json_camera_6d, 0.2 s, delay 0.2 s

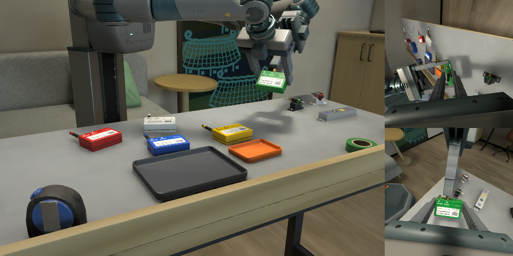R 230 -143 955, 35 53 77, 83 21 -52, 79. L 243 -177 976, -44 81 -38, 41 56 72, 22. Camera 1095, 0 -94 -34
{"right": {"position": [0.230, -0.143, 0.955], "rotation": [0.431, -0.825, 0.365, 0.831, 0.206, -0.517], "gripper": 0.079}, "left": {"position": [0.243, -0.177, 0.976], "rotation": [-0.796, -0.158, 0.585, 0.414, 0.562, 0.716], "gripper": 0.022}}

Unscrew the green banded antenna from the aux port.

{"right": {"position": [0.230, -0.143, 0.954], "rotation": [0.431, -0.825, 0.364, 0.831, 0.206, -0.517], "gripper": 0.065}, "left": {"position": [0.243, -0.176, 0.975], "rotation": [-0.027, 0.405, 0.914, 0.897, 0.414, -0.157], "gripper": 0.022}}
